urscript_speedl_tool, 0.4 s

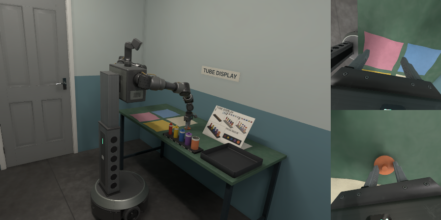R 280 811 2105, 0 100 0, -54 0 -84, 40. L -226 605 2487, 0 100 0, 81 0 59, 88. Base. Camera 1636, 2 30 95, 100 -7 0

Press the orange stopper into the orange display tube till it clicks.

speedl(in_tool([0.002, 0.000, 0.001, 0.00, 0.00, 0.00]), a=5) # right
rq_move(198) # right
speedl(in_tool([0.000, 0.000, 0.000, 0.00, 0.00, 0.00]), a=5) # left
rq_move(50) # left
set_base([0.000, 0.000, 0.000])
